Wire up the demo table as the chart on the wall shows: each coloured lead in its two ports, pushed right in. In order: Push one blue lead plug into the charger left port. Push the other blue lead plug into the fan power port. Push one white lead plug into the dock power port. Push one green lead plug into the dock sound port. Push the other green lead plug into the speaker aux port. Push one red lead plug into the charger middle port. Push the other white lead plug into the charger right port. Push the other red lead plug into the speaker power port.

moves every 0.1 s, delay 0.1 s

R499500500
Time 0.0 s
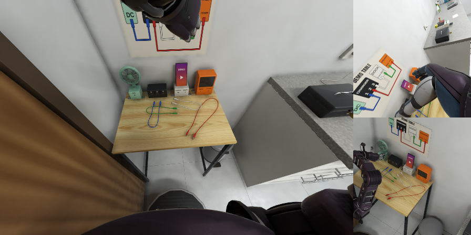C552 R497514330459535584589533530081t513490603i518589604m503590605r489590602l476588586e553478263 E498552

R504505501499500501500
R512513502498500503500
R515524500494499508500
R512534498489498515500
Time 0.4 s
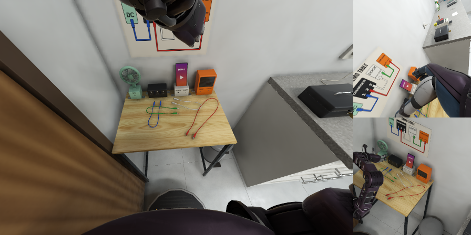C552 R501518331458535583588537529081t513490603i518589604m503590605r489590602l476588586e556478264 E498552

R505538494485498521500
R497536490483499524500e525515515
R490531487482500525500e521515514
R487527484481501525500e520516515
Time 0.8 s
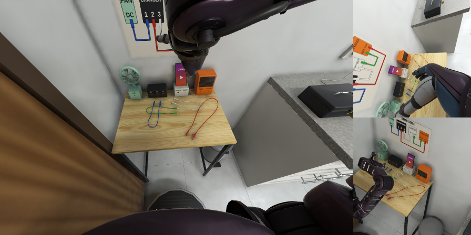C552 R501534327444537574570568519081t513490603i518589604m503590605r489590602l476588586e567484270 E498552

R486523483480501525500e519518514
R486518484481502524500
R485514483480503524500
R484510482480504524500
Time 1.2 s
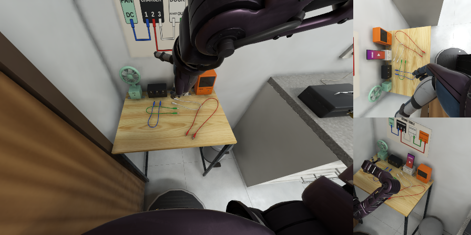C552 R495543320433534566540591494081t513490603i518589604m503590605r489590602l476588586e575491276 E498552

R484506483480504524500
R485503484480505524500
R486499485480506523500
R486496486479506523500e513514505
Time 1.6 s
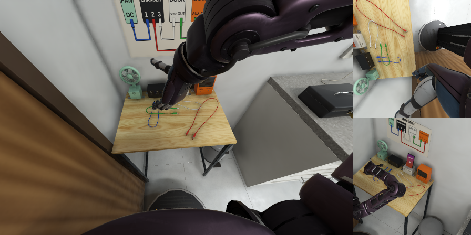C552 R489545312427527562500592461081t513490603i518589604m503590605r489590602l476588586e582500282 E498552

R487494488479506523500
R489492490479507522500
R490489491478507522500
R492487493478508521500
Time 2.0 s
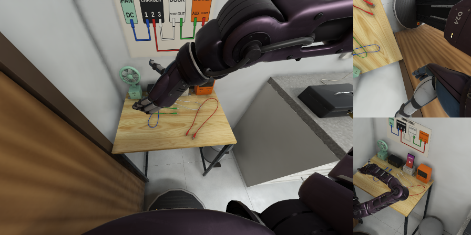C552 R484541308425522562467569436081t513490603i518589604m503590605r489590602l476588586e587506283 E498552

R493486496479508521500
R494485498479508521500
R497484500478508520500
R499484502478509520500
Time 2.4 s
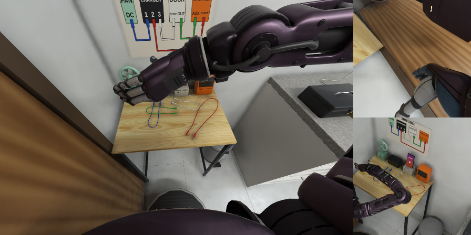C552 R482535307427520565444537426081t513490603i518589604m503590605r489590602l476588586e590510284 E498552

R501483505478509520500
R503483507478509520500
R505484510478509520500
R507485512478510519500
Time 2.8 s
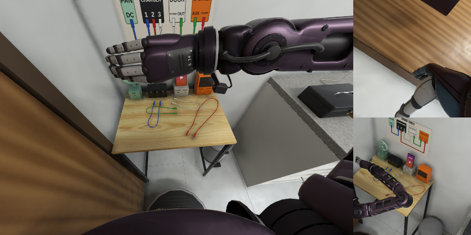C552 R484527310430521568429487431081t513490603i518589604m503590605r489590602l476588586e595516283 E498552

R509486514478510519500
R511487515478510520500
R513488517478511520500
R516490519479511519500
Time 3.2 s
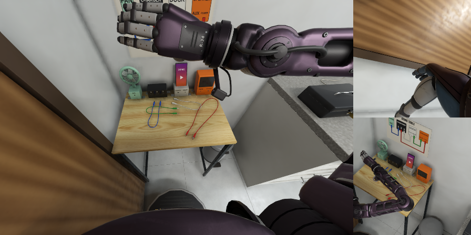C552 R489522317434525571430446454081t513490603i518589604m503590605r489590602l476588586e599520281 E498552

R518492520479511519500
R520495520479511519500
R522497522478512519500e509508492
R523499522479512519500e508506492
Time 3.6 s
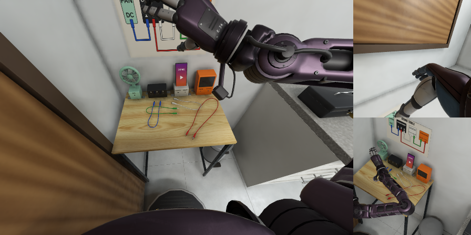C552 R497520325438530572442420483081t513490603i518589604m503590605r489590602l476588586e602524279 E498552

R525502522479512519500
R528506523479513519500
R530509522479514518500
R532512521479514518500
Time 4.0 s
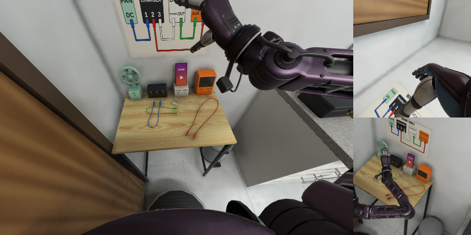C552 R510522335442536573468407520081t513490603i518589604m503590605r489590602l476588586e605528276 E498552

R533514519480514518500
R535518519480515519500e508509489
R536521517480516518500e507508489
R537523514480517517500e507509489
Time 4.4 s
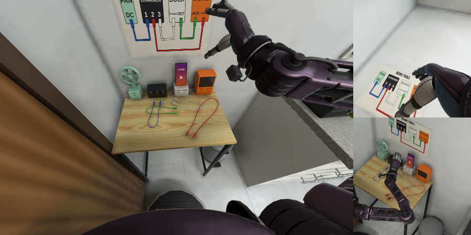C552 R525529344446542573501414551081t513490603i518589604m503590605r489590602l476588586e609532272 E498552

R538527511481518517500e507510489
R540530509481518517500e507510487
R541532506481519516500
R541533502481520516500
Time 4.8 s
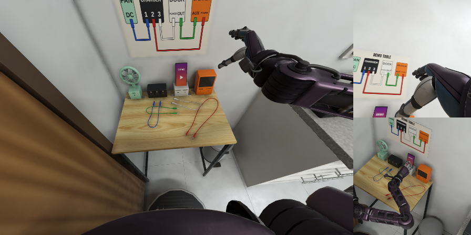C552 R543541349453550572537437568081t513490603i518589604m503590605r489590602l476588586e612536267 E498552

R541535498481520515500
R543538495481520514500
R543539491482521513500
R543539487483521512500
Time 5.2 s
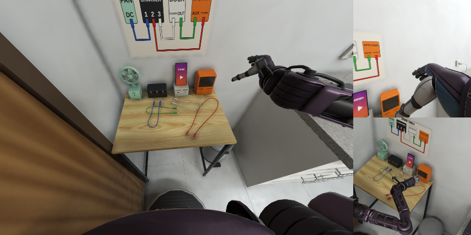C552 R564559347463562569572472563081t513490603i518589604m503590605r489590602l476588586e616544259 E498552

R542538484484520510500
R542538481485519509500
R539534482488516507500
R534529485491513504500
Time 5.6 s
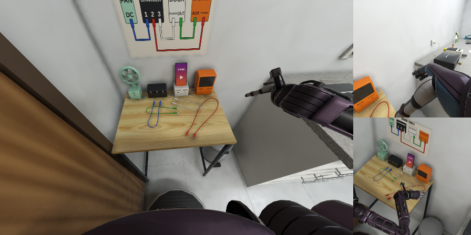C552 R583576339472571564589496545081t513490603i518589604m503590605r489590602l476588586e618550249 E498552

R527523489494508502500
R520516493497504501500
R512509496
R504504498
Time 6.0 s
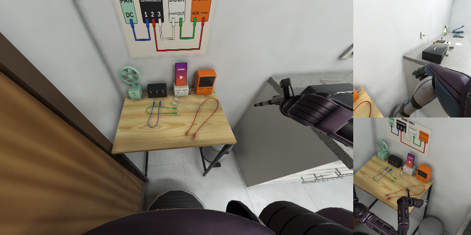C552 R593584336475574562593500537081t513490603i518589604m503590605r489590602l476588586e618553243 E498552

hold
hold
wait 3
R498498501
hold
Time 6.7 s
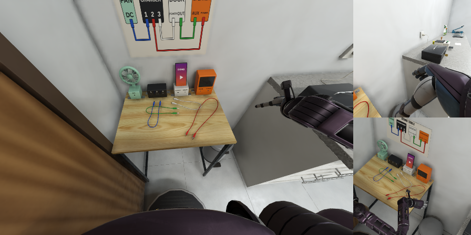C552 R593584336475574562593500537081t513490603i518589604m503590605r489590602l476588586e618553243 E498552

hold
hold
R499498500
R498494500e500496499
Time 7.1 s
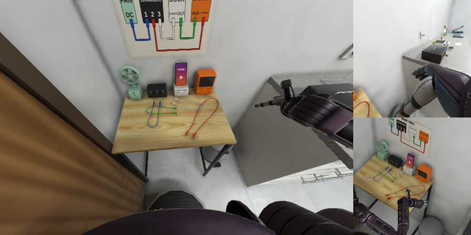C552 R593584336475574562593500537081t513490603i518589604m503590605r489590602l476588586e618553243 E498552

R498488500e500490499
R499482500e500485499
R499477500e500483499
R499479500e500483499
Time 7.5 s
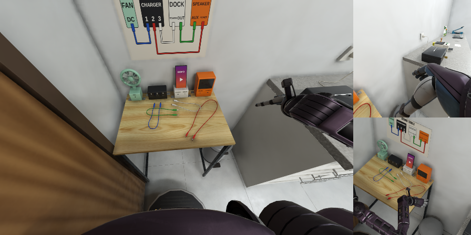C552 R593582336475574562593500537081t513490603i518589604m503590605r489590602l476588586e618553243 E498552

R499482500e500483499
R499484500e500483499
R499482500e500483499
R498482500e500483499
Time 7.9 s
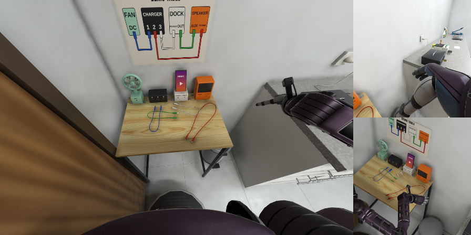C552 R593582336475574562593500537081t513490603i518589604m503590605r489590602l476588586e618554243 E498552

R498483500e500484499
R499483500e500484499
R499482500e500483499
R499482500e500483499
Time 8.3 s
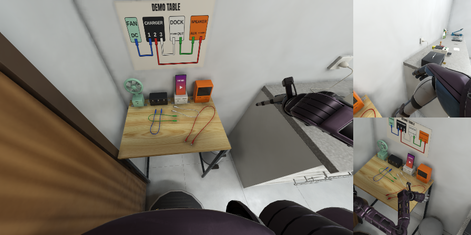C552 R593582336475574562593500537081t513490603i518589604m503590605r489590602l476588586e618554243 E498552

R499482500e500483499
R499483500e500483499
R499483500e500482499
R498482500e500482499
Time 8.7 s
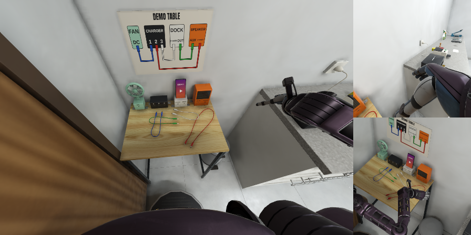C552 R593582336475574562593500537081t513490603i518589604m503590605r489590602l476588586e618553243 E498552

R498481500e500482499
R499481500e500482499
R499482500e500482499
R499481500e500482499
